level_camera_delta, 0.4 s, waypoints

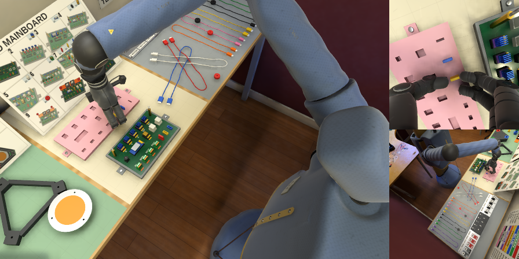R -263 862 571, 5 100 -3, 56 -5 -83, 20, tips 0 -23 159, 15 20 160, -15 20 160. Base. Camera 1618, 2 85 52, 100 -3 0

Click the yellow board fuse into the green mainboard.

R502500500499499500490t500504500i500495500m500493500 B500500500
